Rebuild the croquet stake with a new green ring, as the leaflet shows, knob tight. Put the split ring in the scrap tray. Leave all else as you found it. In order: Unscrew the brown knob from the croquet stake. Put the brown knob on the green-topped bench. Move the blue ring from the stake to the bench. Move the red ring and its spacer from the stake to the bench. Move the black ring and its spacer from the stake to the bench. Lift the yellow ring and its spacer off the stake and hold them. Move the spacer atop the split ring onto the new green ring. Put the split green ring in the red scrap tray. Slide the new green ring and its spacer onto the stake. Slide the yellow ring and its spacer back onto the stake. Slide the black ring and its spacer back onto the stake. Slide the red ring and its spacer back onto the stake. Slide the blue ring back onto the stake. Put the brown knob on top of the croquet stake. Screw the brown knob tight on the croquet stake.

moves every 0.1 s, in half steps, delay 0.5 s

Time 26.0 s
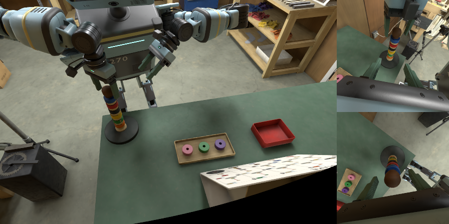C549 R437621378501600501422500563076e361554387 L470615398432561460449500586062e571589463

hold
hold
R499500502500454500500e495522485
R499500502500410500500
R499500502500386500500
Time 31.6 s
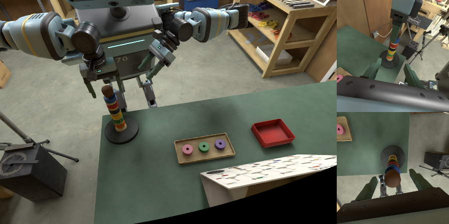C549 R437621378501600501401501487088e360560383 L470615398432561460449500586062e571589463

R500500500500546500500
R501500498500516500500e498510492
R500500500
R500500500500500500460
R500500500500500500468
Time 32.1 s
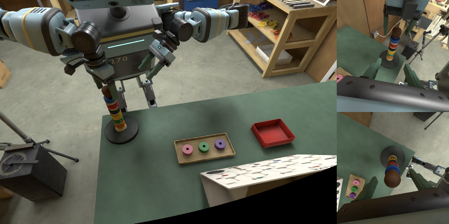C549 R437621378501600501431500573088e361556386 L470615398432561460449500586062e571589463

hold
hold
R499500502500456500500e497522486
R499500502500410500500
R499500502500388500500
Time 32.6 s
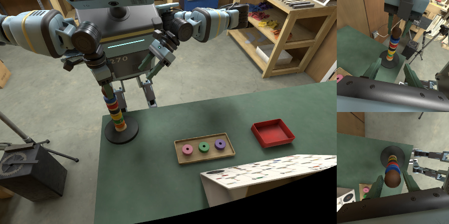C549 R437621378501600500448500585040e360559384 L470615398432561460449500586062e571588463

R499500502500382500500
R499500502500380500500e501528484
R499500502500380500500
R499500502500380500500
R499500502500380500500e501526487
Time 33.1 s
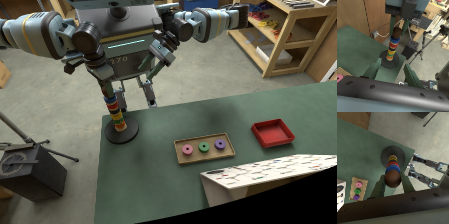C549 R437621378501600500424500565038e360562382 L470615398432561460449500586062e571589463

R499500502500380500500
R497500501500380500500
R497500501500378500500e499524490
R497500501500380500500
R497500501500380500500
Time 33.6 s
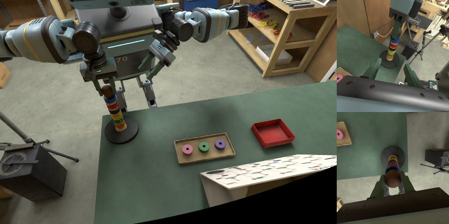C549 R437621378501600500408501462038e360571377 L470615398432561460449500586062e571589463

R497500501500380500500
R497500501500380500500e504518493
R497500501500380500500
R497500501500380500500
R498500499500380500500
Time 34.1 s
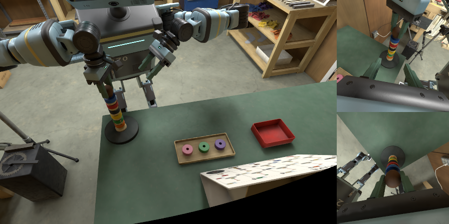C549 R437620378501600501493501400038e360577374 L470615398432561460449500586062e571589463

R498500499500378500500e506518494
R498500499500380500500
R498500499500382500500
R498500499500382500500e505514496
R498500499500384500500e493490503
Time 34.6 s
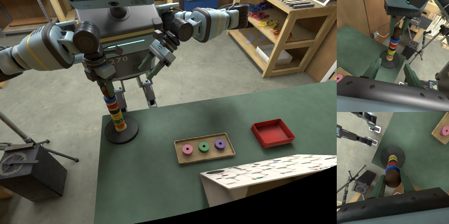C549 R437620378501600501591500459038e362585371 L470615398432561460449500586062e571589463

R498500499500396500500e495486504
R500500500500436500500
hold
hold
hold
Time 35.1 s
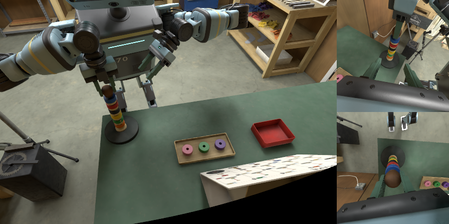C549 R437620378500600501584499555038e364589370 L470615398432561460449500586062e571589463

R500500500500512500540e497484505
R500500500500530500540e489470510
R500500500500564500540
R500500500500596500530e494472510
R500500500500612500500
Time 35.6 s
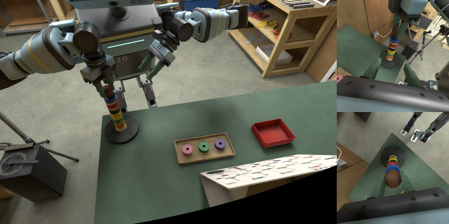C549 R437620378500600501547499588038e363587370 L470615398432561460449500586062e571588463

R498498499500616500500
R500500500500616500500e492478509
R500500500500616500500
R500500500500616500500
R500500500500616500500
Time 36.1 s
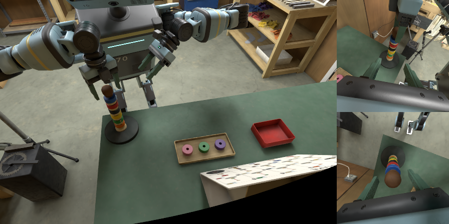C549 R437620378500600501587500550089e361580373 L470615398432561460449500586062e571589463

R500500500500612500500
R499500502500608500500
R500500500500610500500e495476511
R500500500500612500500
R500498500498614499500
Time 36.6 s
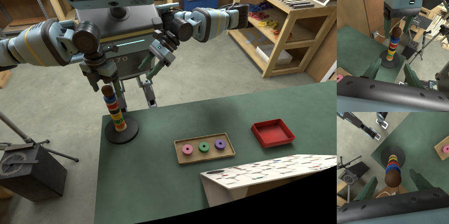C549 R437620378500600501590500457088e361576375 L470615398432561460449500586062e571589463

R500500500500616500500e499472516
R500500500500616500500
R500500500500616500500
R500500500500616500500e503468518
R500500500500616500500
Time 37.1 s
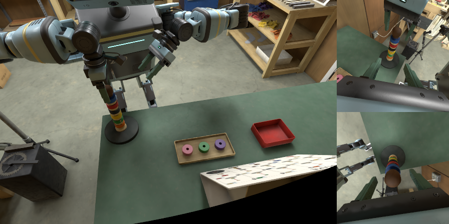C549 R437620378500600501508501400088e360570377 L470615398432561460449500586062e571588463

R500498500499616502500
R499500502500616500500e505468522
R500500500500616500500
R500500500500614500460
R500498500500602500460e503492507
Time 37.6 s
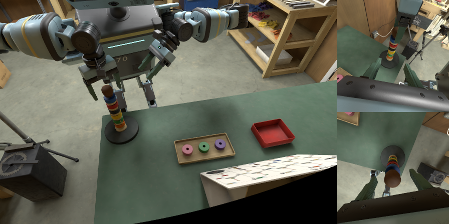C549 R437620378501600501411501455088e360561383 L470615398432561460449500586062e571588463

R500498500500584500460e497520486
R500502500500552500460e497526482
R501502498500522500470
R500500500
hold
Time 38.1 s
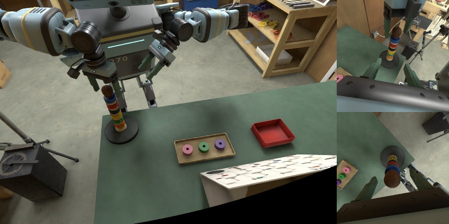C549 R437620378501600501412500548087e361555387 L470615398432561460449500586062e571588463

hold
hold
R499498502500456500500e496524483
R499498502500410500500
R499498502500390500500
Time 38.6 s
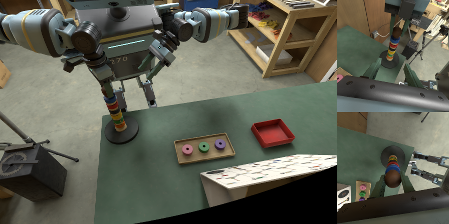C549 R437620378501600500439500580038e360558385 L470615398432561460449500586062e571589463

R499498502500384500500 L499500502
R499496502502382501500e500524486
R499496502500382500500
R499496502500382500500
R499496502500384500500
R499496502500382500500e502522489
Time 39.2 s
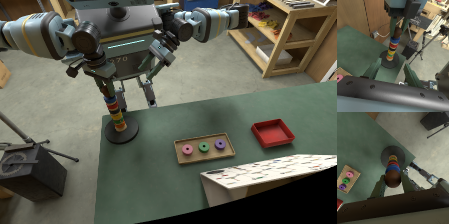C549 R437620378501600500408501539038e360564381 L470615398432561460449500586062e571589463

R497494501500382500500
R497494501500384500500
R497494501500384500500e504520490
R497494501500382500500
R497494501500384500500
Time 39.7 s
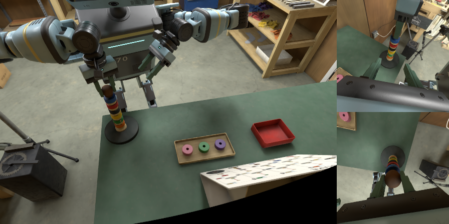C549 R437620378501600500423501436038e360571377 L470615398432561460449500586062e571588463

R497492501500382500500e503520492
R497492501500382500500e504518493
R497492501500384500500e504518493
R498492499500384500500e509516494
R498492499500384500500e507520493
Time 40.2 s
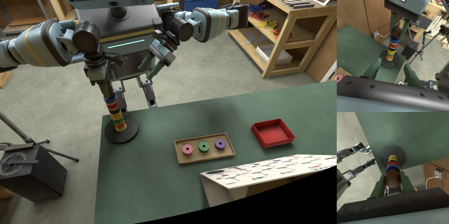C549 R437620378501600501521500402038e361578374 L470615398432561460449500586062e571588463

R498490499500384500500e509518494
R498490499500382500500e509518494
R498490499500384500500e507508497
R498490499500388500500e494480506
R499498502500400500500e490462513
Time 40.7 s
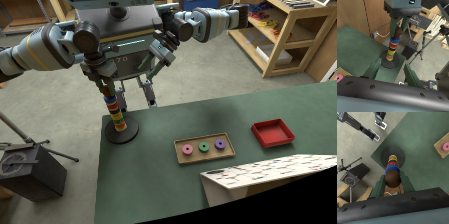C549 R437620378500600501596500473038e362584372 L470615398432561460449500586062e571588463

R500498500500436500500
R500500500
hold
hold
R500484500
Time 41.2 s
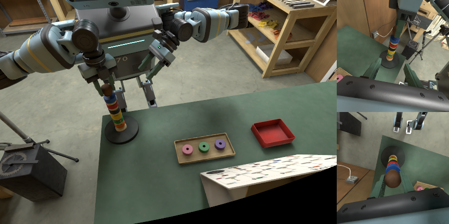C549 R437619378500600501570499571038e363586371 L470615398432561460449500586062e571589463

R502470497500504500500 L498500499
R506472483500512500500 L486500492
R507486469500522500500 L470502484
R507494455500530500500e506492501 L446504469
R508498449498536499500e506480506 L426504456
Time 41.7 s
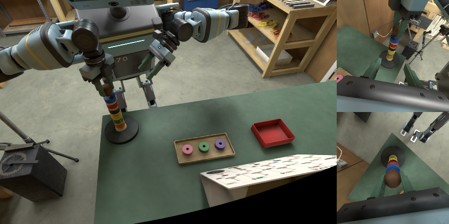C549 R437619378500600501547499588038e362582372 L470615398432561460449500586062e571589463

R511500448498538499500e505476508 L416502453
R510500450500538500500e511482505 L420502455
R511502452500538500500e513492501 L439502465500500500500
R511506452498538499500 L460502477
R510516457498536499500 L480500490
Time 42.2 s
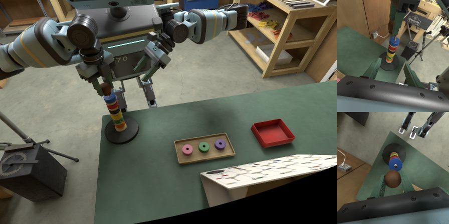C549 R438614371500600501562499578038e364579373 L462616393432561460449500586062e564585451

R510524461500536500500
R508532465499538502500
R507536466500538500500
R506540468500538500500
R506540468500536500500
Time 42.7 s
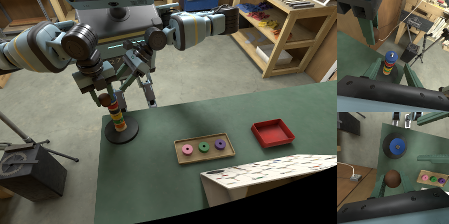C549 R441614359501600501584499554038e367577373 L446616384432562461450500586062e553582439

R507538469500536500500
R507538469500538500500e512510496
R507538469498538499500
R507540469498538499500
R507540469500536500500
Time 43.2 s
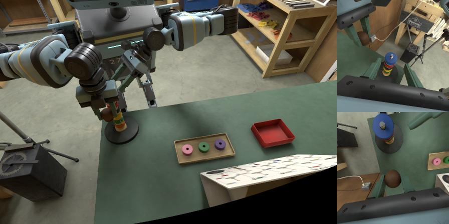C549 R443623349500600501598499521038e370581371 L445616384432562460449500586062e552582438

R507538466499536502500
R507538466500538500500
R507538469500538500500
R507540469500536500500
R507538469498536499500
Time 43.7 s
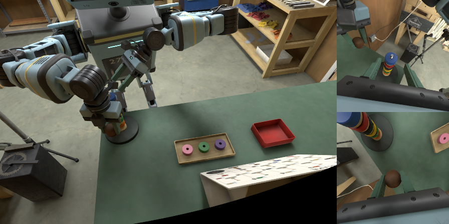C549 R445635340501600501599499483038e375586369 L445616384432562460449500586062e552582438

R507538469498538499500
R506538468500538500500
R507540469500536500500
R507538469499538502500
R507538469499538502500
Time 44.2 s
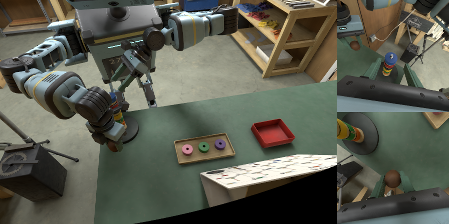C549 R447644332500600501588500453038e379590368 L445616384432562460449500586062e552582438

R507542469500536500500
R505556473500532500500
R505566477498526499500
R504562486498516499500
R500546496
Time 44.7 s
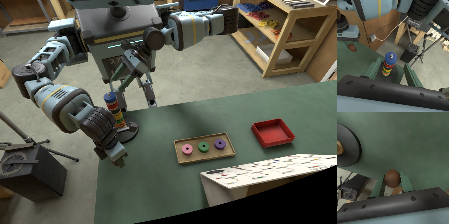C549 R449656322500600501564501423038e388597368 L445616384432562460449500586062e552582438

R500526500 L500500500
hold
hold
hold
R498512499 L494510491
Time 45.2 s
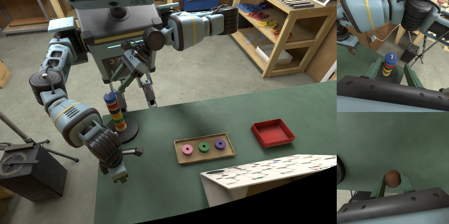C549 R450671317501600501545500410038e393606368 L445616384432562460449500586062e552582438

R498524499 L483520482
R500528500 L466538474
R500520500 L456546468498500499500
R500512500 L461542476
L473528483
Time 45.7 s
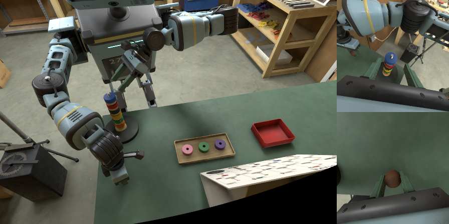C549 R450673317501600501545500411038e393607368 L445616384432562460449500586062e552582438

L488514493500498500500
L497504498
hold
R502502501502500501520 L501500498500500500466
hold
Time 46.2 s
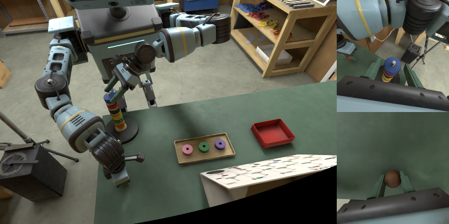C549 R450678317501600501545500411038e394610368 L436626377432562460450500586062e545586430

R500502500500500500500
hold
hold
hold
hold
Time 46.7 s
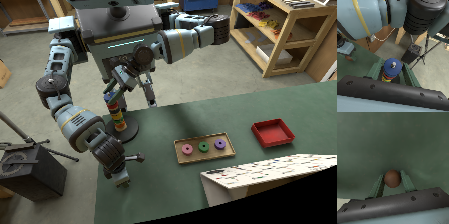C549 R450678317500600501545501410058e395610369 L435627377432562460449500586045e543587429

R502482501 L500482500
R502462501500500500504 L500464500
R495434508502500497500 L503444499
R484418518505500492500 L509440496e502468513
R470418538510498480500 L531454484500502500500
R460432557515498472500 L556478474500504500500
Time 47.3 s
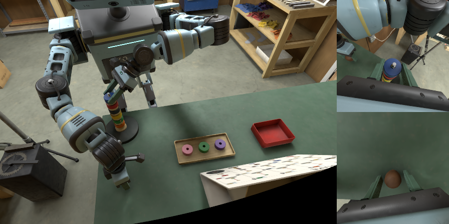C549 R450678317500600501545501410058e394610368 L435627377432562460449500586044e543587429

R453442565517498468500 L574502464500506500500
R451444568519496469500 L581520461500506500500
R447442571520496468500 L572546464500508500500
R448442572521498466500e388502532 L556572471500508500500
R447442571519498465500 L539592479500508500500
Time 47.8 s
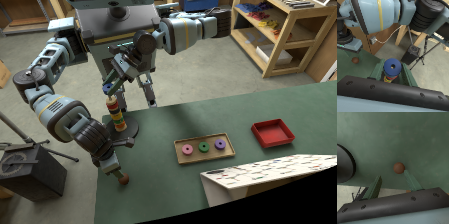C549 R445660323511599506545500411062e383601367 L440615375432562460450500586044e544582431

R448440569518496467500 L531598484500506500500
R448442569520496468500 L527600486498506499500
R450442570520496468500 L527600486498508499500e504560505
R460442572520496468500 L526600488500508500500
R475448574518496471500 L526600488500506500500
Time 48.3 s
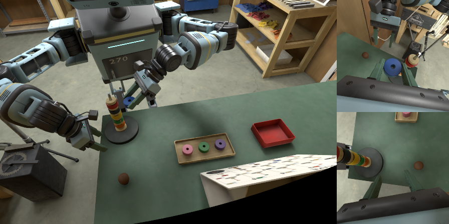C549 R432644341539590522547500412062e350600372 L458626366430562465456500590044e554596435

R511464573514498478500e466502528 L521600489500504500500
R545480568509498485500e494498506 L514594492500504500500
R552492549e511500490 L509574496
R540500530e515498488 L504548498
R522502514 L500524500
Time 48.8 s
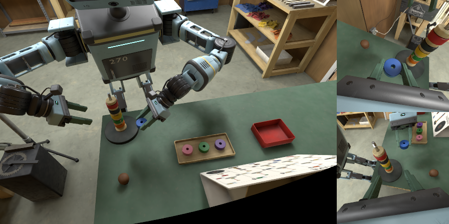C549 R419627362564568537550500414062e324604387 L466656362427562471463500593044e555618437

hold
hold
hold
hold
hold
